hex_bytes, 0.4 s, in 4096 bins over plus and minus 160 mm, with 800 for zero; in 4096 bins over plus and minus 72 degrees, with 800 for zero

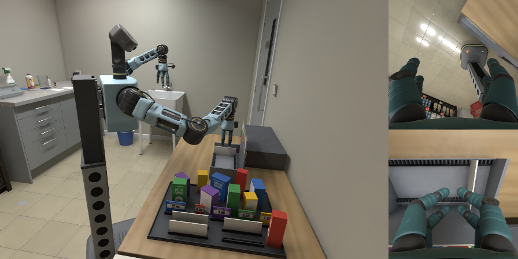R 196 456 1073, 1 100 1, 16 -1 99, 12, tips 19 -14 130, 19 14 131, -19 14 131, -19 -14 131. L -213 211 1524, 0 100 0, 42 0 -91, 112, tips 19 66 131, 19 -66 131, -19 -66 131, -19 66 131. Base. Camera 1431, 1 34 94, 100 -4 0

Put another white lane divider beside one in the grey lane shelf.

8CC2587EC8068097F3E0C8008008008008008008008008008008008007FC8107FA800800800000800800800800800800800800800800800800800800800
